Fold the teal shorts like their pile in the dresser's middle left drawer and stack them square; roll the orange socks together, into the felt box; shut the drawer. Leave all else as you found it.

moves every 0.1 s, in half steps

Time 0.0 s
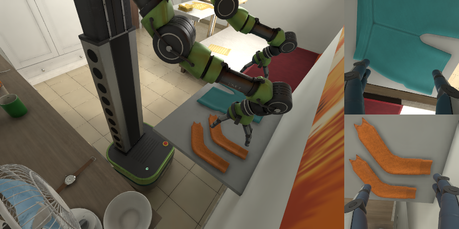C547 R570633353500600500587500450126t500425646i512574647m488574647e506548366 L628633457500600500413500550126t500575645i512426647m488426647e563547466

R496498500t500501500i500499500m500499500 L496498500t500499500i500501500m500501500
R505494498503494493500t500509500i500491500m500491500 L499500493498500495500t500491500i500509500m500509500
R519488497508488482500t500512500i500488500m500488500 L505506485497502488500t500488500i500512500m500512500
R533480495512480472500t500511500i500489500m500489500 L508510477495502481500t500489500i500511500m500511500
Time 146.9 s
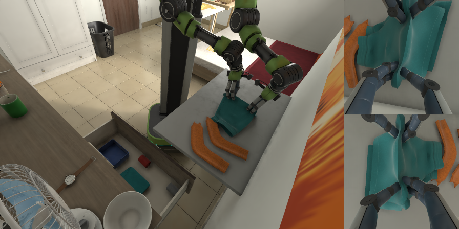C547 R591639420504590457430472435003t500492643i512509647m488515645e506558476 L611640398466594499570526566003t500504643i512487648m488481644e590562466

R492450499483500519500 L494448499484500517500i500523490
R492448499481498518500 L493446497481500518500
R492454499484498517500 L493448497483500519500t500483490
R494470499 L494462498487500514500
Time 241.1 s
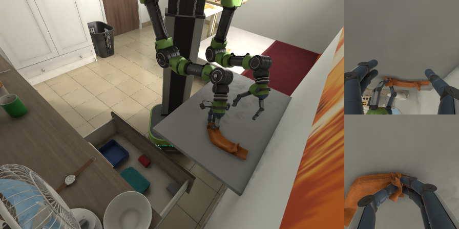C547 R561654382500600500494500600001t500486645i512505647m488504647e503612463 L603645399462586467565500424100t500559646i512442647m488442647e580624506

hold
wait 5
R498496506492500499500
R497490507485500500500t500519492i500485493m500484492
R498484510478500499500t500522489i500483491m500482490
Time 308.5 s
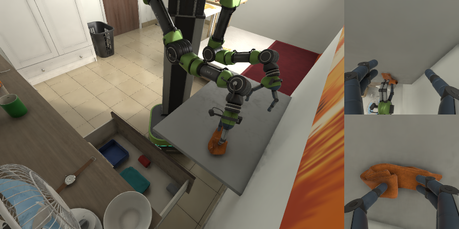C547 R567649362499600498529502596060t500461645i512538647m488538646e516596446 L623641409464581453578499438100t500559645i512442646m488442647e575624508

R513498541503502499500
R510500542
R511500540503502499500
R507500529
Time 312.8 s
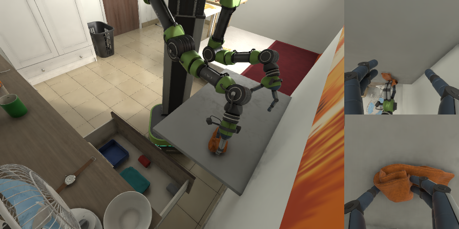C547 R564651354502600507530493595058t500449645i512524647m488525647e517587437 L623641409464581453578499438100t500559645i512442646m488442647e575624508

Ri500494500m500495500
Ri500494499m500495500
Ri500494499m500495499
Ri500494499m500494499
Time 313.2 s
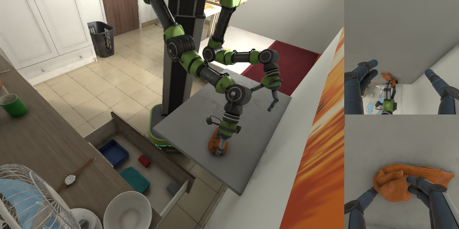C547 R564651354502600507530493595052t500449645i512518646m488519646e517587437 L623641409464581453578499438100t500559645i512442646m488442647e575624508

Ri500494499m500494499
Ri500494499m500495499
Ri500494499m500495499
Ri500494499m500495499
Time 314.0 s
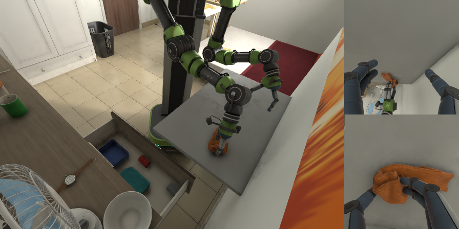C547 R564651354502600507530493595040t500449645i512505643m488507644e517587437 L623641409464581453578499438100t500559645i512442646m488442647e575624508

Ri500498500m500495499
hold
hold
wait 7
R496498498497500501500t500509500i500509503m500509503
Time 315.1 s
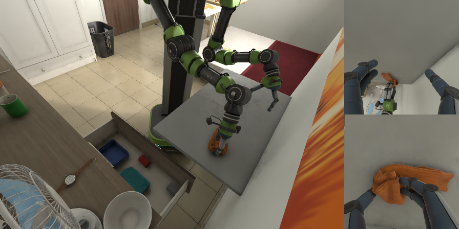C547 R564651354502600507530493595037t500449645i512503643m488503643e517587437 L623641409464581453578499438100t500559645i512442646m488442647e575624508

R496498494t500513500
R495498491497500501500t500512500m500508503
R494496489497500501500t500512500
R494498489496500500500t500512500
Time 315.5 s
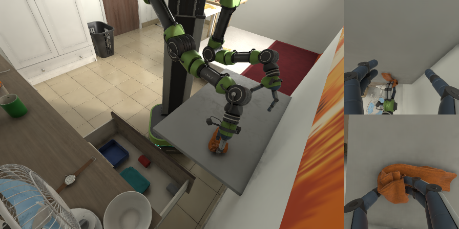C547 R564651353502600506530494595033t500461645i512511646m488511646e517586436 L623640409464581453578499438100t500559645i512442646m488442647e575624508

R494498489t500512500
R494498489496500500500t500512500
R492496488495500502500t500512500
R491498490t500512500
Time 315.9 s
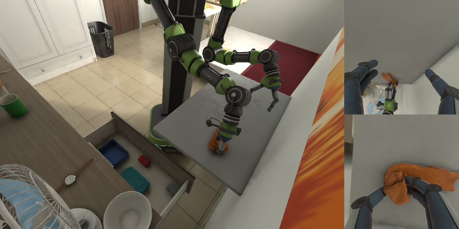C547 R563651350501600503530496595018t500477646i512512646m488512647e517585435 L623640409464581453578499438100t500559645i512442646m488442647e575624508

R493498491t500501500i500499500m500498500
R494498489497500501500t500504498i500494499m500493498
R494496489496500500500t500507497i500490498m500489497
R492496488t500510496i500490497m500489496
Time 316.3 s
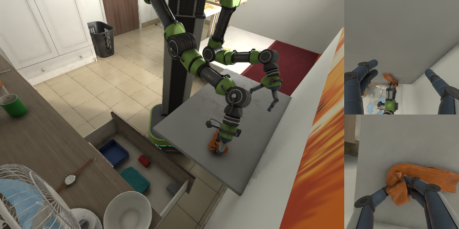C547 R563651348500600502530498595009t500482645i512508646m488508646e518583434 L623641409464581453578499438100t500559645i512442646m488442647e575624508

R493496491496500500500m500492497
R494498493
R496498498
Rt500507498
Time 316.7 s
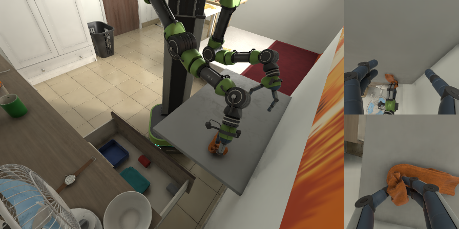C547 R562651347500600500530500595006t500483644i512506646m488507646e518582433 L623641409464581453578499438100t500559645i512442646m488442647e575624508

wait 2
Rm500494498
R497498503497500501500t500506498i500495498
R498496504487502505500
R499494508474502509500
R500492511464502513500
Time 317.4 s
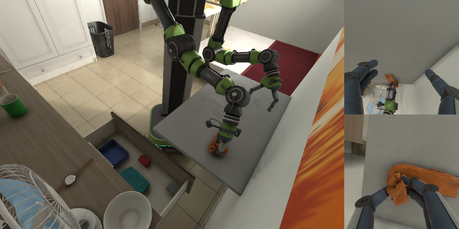C547 R562651347497600492531508595006t500483644i512506646m488506646e517585436 L623641409464581453578499438100t500559645i512442646m488442647e575624508

R501490513459502515500
R501488513456502516500m500495498
R501490513456502516500t500505498
R502490512459502515500
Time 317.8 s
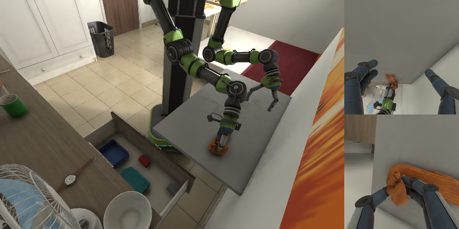C547 R562649348489594469530533589006t500482644i512506645m488506646e517595445 L623640409464581453578499438100t500559645i512442646m488442647e575624508

R502492512461502514500i500496499
R502494512464500513500
R501496513464500513500t500506498
R500498511464500513500
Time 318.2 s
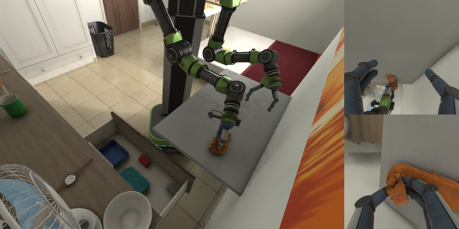C547 R562648349483587453528550582006t500482644i512505646m488506646e517600452 L623641409464581453578499438100t500559645i512442646m488442647e575624508

R500498511464502513500
R500498511464502513500
R502496512464502513500
R502496512464500513500
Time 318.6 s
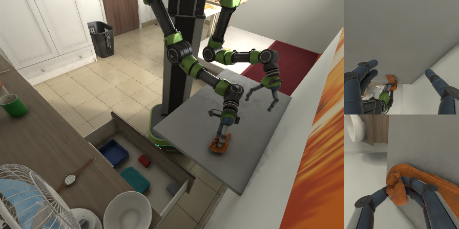C547 R562648350476572435524569568006t500482644i512505646m488506646e517602455 L623641409464581453578499438100t500559645i512442646m488442647e575624508

R502496512467500512500m500496499
R502498512482500505500t500505499i500497499
R500498511501502498500
R500500511518504493500
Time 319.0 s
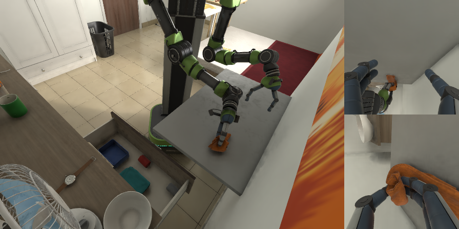C547 R563647351474566429523575562006t500482645i512505646m488506646e518602457 L623641409464581453578499438100t500559645i512442646m488442647e575624508

R498502510526504491500
R499502508532504488500t500504499
R499502508537502485500i500498499m500497499
R498502506540502483500t500503499
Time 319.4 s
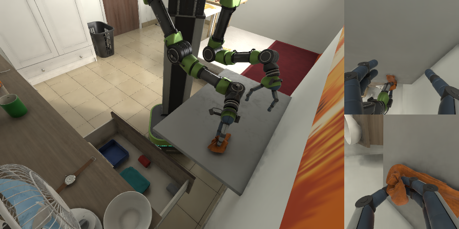C547 R563649353478579443528561574007t500482645i512506646m488506646e518602456 L623641409464581453578499438100t500559645i512442646m488442647e575624508

R498502504542502483500m500498499
R498502504542502483500t500502499i500499499
R500504504542502483500
R500502504532500488500
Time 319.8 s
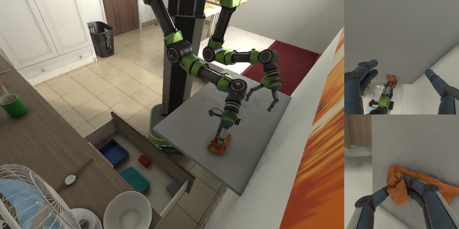C547 R563650354485592463534540585007t500482645i512507646m488506646e517599452 L623641409464581453578499438100t500559645i512442646m488442647e575624508

Rt500504499i500497499m500496499
Rt500505499i500496499
Rm500495498
R499498502501500498500m500496498
R497498501t500503499i500497499
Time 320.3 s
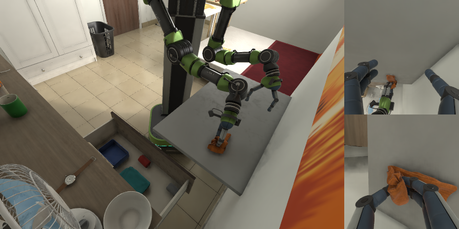C547 R563650354487594468534534587006t500483645i512506646m488506646e517598450 L623640409464581453578499438100t500559645i512442646m488442647e575624508

Rt500502499m500497499
Ri500498499m500498499
Rt500501500
R498498504i500499500
R501496507505502498500t500496501i500506501m500506501
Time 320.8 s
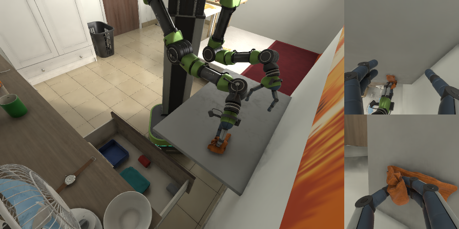C547 R563650354487594468535534587008t500482645i512507646m488506647e517598450 L623641409464581453578499438100t500559645i512442646m488442647e575624508

R505492513511504494500t500484501i500521502m500521502
R508490517519506491500t500476501i500527501m500527501
R509490519522506490500t500479500i500529499m500529499
R510490522522506490500t500487499i500521498m500521498
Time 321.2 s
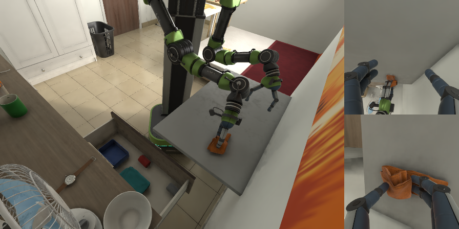C547 R565649356490597476538526589052t500461646i512531648m488531648e518596448 L623641409464581453578499438100t500559645i512442646m488442647e575624508

R511490524519506491500i500512499
R513488525517506490500
R513488525517506492500
R509492519513504495500
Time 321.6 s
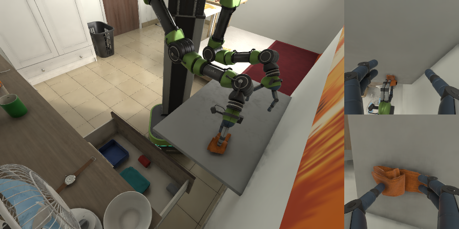C547 R567648359494599486541516590069t500456645i512542647m488543646e519595447 L623641409464581453578499438100t500559645i512442646m488442647e575624508

R504496511508502497500
R499498506
hold
hold
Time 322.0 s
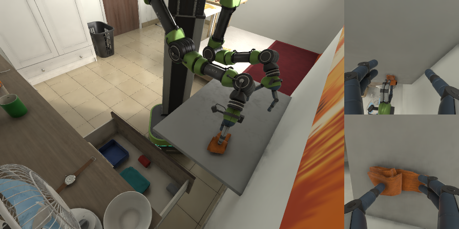C547 R568647361495599490543511590070t500456645i512543647m488543646e519594446 L623641409464581453578499438100t500559645i512442646m488442647e575624508

hold
R492482488509498495500t500493500i500508500m500507500
R487468475517496490500
R476470455523496488500
R470488448523494488500t500497500m500503500
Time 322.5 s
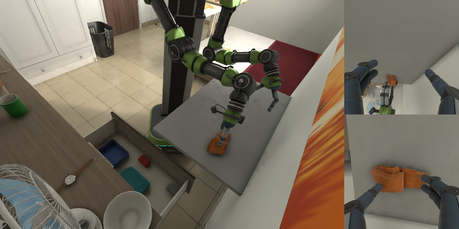C547 R566644358499600497542503591082t500450645i512549647m488549646e519591442 L623640409464581453578499438100t500559645i512442646m488442647e575624508

R473510456517496490500
R480526470511498494500
R489538486
R495542496
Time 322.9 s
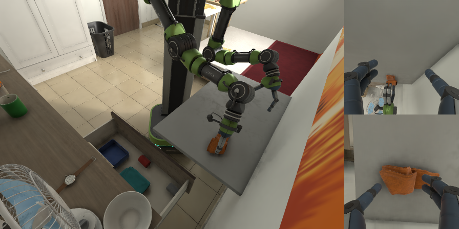C547 R563648352503600506540493591084t500449645i512550647m488550647e518584435 L623641409464581453578499438100t500559645i512442646m488442647e575624508

R497530501
hold
hold
hold
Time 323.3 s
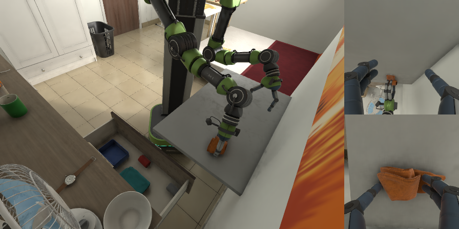C547 R563652352503600506540493591084t500449645i512550647m488550647e518583434 L623641409464581453578499438100t500559645i512442646m488442647e575624508

hold
hold
Ri500484500m500484500
Ri500487501m500488501
Ri500485500m500486500
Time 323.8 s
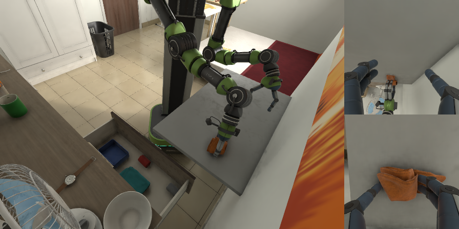C547 R563652352503600506540493591073t500449645i512539647m488539647e518583434 L623641409464581453578499438100t500559645i512442646m488442647e575624508

Ri500487500m500488500
Ri500487499m500488500
Ri500488499m500489500
Ri500489499m500489499
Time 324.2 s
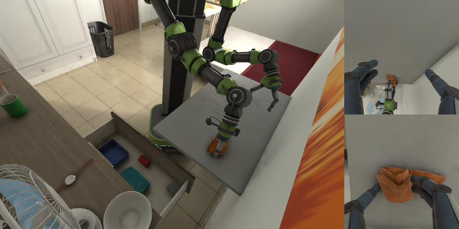C547 R563652352503600506540493591060t500449645i512525647m488526647e518583434 L623640409464581453578499438100t500559645i512442646m488442647e575624508

Ri500489499m500489499
Ri500489499m500489499
Ri500489498m500489498
Ri500489498m500489498
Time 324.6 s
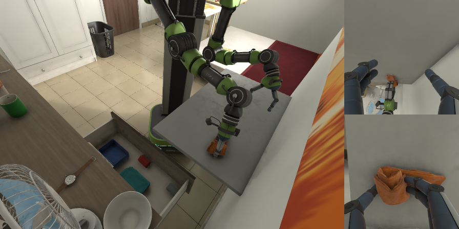C547 R563652352503600506540493591047t500449645i512512645m488514646e518583434 L623641409464581453578499438100t500559645i512442646m488442647e575624508

Ri500489498m500489498
Ri500492498m500490498
hold
hold
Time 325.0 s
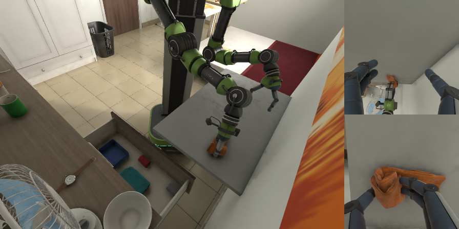C547 R563652352503600506540493591038t500449645i512503643m488503643e518583434 L623641409464581453578499438100t500559645i512442646m488442647e575624508

hold
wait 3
R498498504489500504500
R500496504478502510500
R500494509470502513500
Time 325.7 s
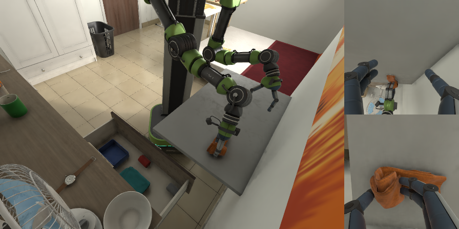C547 R563652352501600502541498591037t500448645i512503643m488502643e518585436 L623641409464581453578499438100t500559645i512442646m488442647e575624508

R500492509467502516500
R500492509465502515500
R501494507464502517500
R501494507464504517500
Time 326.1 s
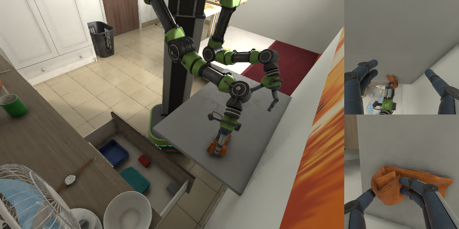C547 R563651352492598483541519589037t500448645i512503643m488502643e519592443 L623640409464581453578499438100t500559645i512442646m488442647e575624508

R501494507467504516500
R499496506476502511500
R500496504
hold
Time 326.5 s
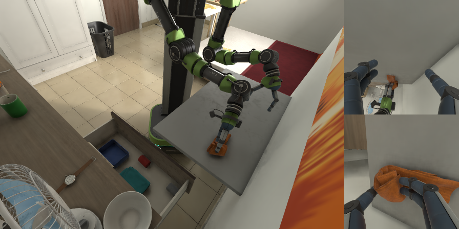C547 R564650352485594469540535585037t500448645i512503643m488502643e520595448 L623641409464581453578499438100t500559645i512442646m488442647e575624508

hold
hold
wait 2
Ri500510502m500510502
hold
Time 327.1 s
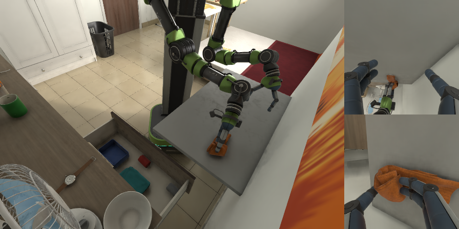C547 R564650353485594468540535584038t500448645i512504643m488504644e520595448 L623641409464581453578499438100t500559645i512442646m488442647e575624508

Ri500510502m500510502
Ri500511501m500510501
Ri500511501m500510501
Ri500511501m500511501
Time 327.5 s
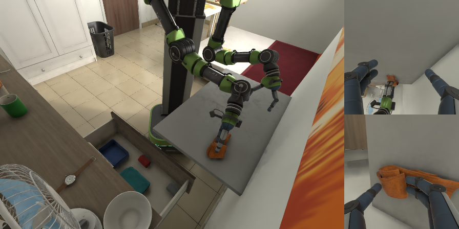C547 R564650353485594468540535584052t500448645i512518646m488517646e520595448 L623641409464581453578499438100t500559645i512442646m488442647e575624508

Ri500512501m500511501
Ri500510501m500511501
hold
Rm500505500
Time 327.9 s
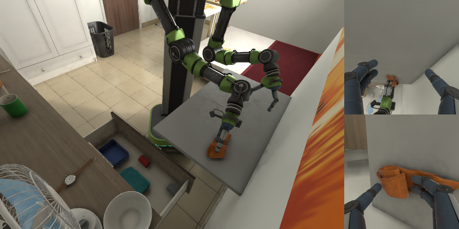C547 R564650353485594468540535584064t500448645i512530647m488529647e520595448 L623641409464581453578499438100t500559645i512442646m488442647e575624508

hold
hold
hold
R496496500509500495500
R493492497519500491500
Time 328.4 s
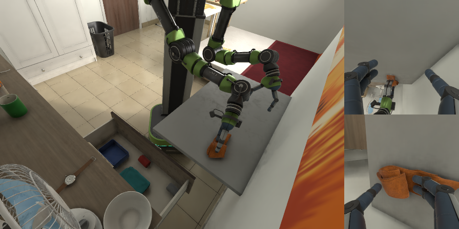C547 R564650353486594470541533585065t500448645i512531647m488531647e520595448 L623641409464581453578499438100t500559645i512442646m488442647e575624508

R491488492527500488500
R489488491531500485500
R489488491531500485500
R490490493531500485500
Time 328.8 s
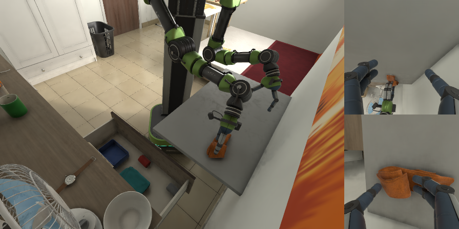C547 R562649351493599486542515589065t500448645i512531647m488531647e519591442 L623641409464581453578499438100t500559645i512442646m488442647e575624508

R494496504525500487500
R500504515519500491500
R507506525511502494500
R513502530
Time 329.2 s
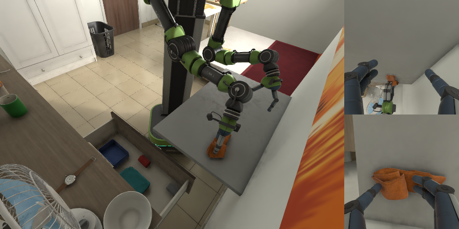C547 R563649353498600497543504590065t500448645i512531647m488531647e518588439 L623641409464581453578499438100t500559645i512442646m488442647e575624508

R516498533
R518494534500504500500
R517494531
R515496531
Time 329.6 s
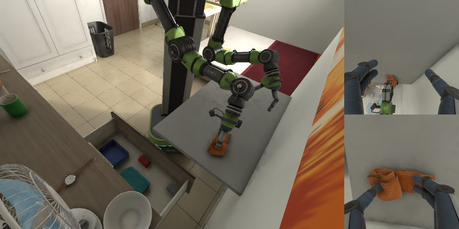C547 R566649358498600497545504589065t500448645i512531647m488531647e519590442 L623640409464581453578499438100t500559645i512442646m488442647e575624508

R514498528500502500500
R514498528
R515498526500502500500
R513498525500502500500
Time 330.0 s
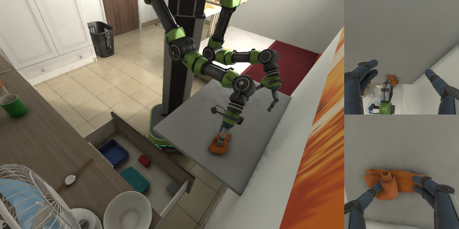C547 R568649362498600497546504589065t500448645i512531647m488531647e520592444 L623641409464581453578499438100t500559645i512442646m488442647e575624508

R509500519
hold
hold
hold
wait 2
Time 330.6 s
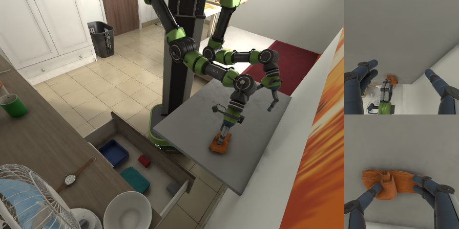C547 R569649364498600497546504589065t500448645i512531647m488531647e520592445 L623641409464581453578499438100t500559645i512442646m488442647e575624508

R493476495503498497500t500505500i500515500m500515500
R489460484507496494500t500504500i500516500
R484460471509496493500m500513500
R479476463509496495500
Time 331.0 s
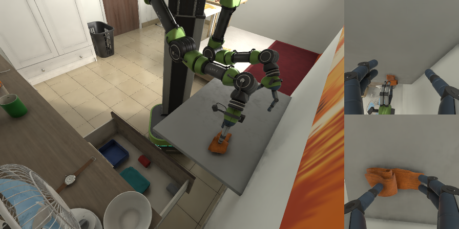C547 R569645362500600500545500589075t500452645i512544647m488544647e519591443 L623640409464581453578499438100t500559645i512442646m488442647e575624508

R476488455509496495500
R475498452509496495500
R479510458506496496500
R481526468506496496500
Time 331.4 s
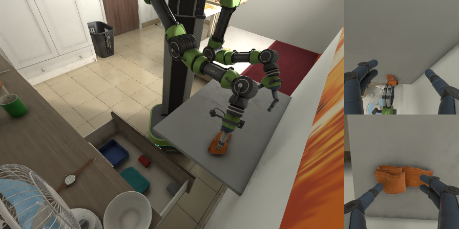C547 R565644354502600505543495590077t500452645i512546647m488546647e519585436 L623641409464581453578499438100t500559645i512442646m488442647e575624508

R488538482
R493542491
R496532498
R497516501
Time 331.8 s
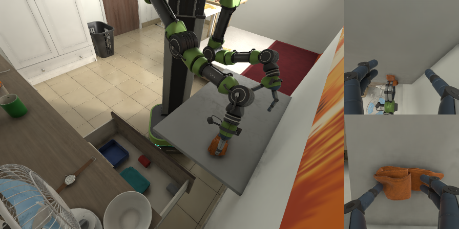C547 R564651352503600507542492591077t500452645i512546647m488546647e519581433 L623641409464581453578499438100t500559645i512442646m488442647e575624508

hold
hold
hold
hold
Ri500486500m500486500
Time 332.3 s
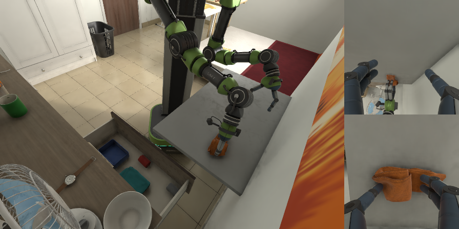C547 R564651352503600507542493591077t500452645i512546647m488546647e519581433 L623640409464581453578499438100t500559645i512442646m488442647e575624508

Ri500491502m500491502
Ri500484499m500484499
Ri500485498m500485498
Ri500484497m500484497
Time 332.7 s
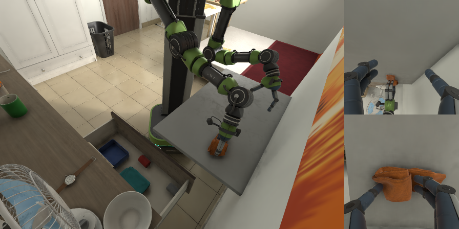C547 R564651352503600507542493591061t500452645i512531647m488530647e519581433 L623641409464581453578499438100t500559645i512442646m488442647e575624508

Ri500487498m500487498
Ri500489498m500489498
Ri500489498m500489498
Ri500489498m500489498
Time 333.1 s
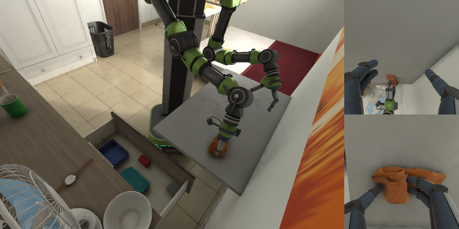C547 R564652352503600507542493591047t500452645i512516644m488516644e519581433 L623641409464581453578499438100t500559645i512442646m488442647e575624508

Ri500490498m500490498
Ri500490498m500490498
Ri500490497m500490497
Ri500492498
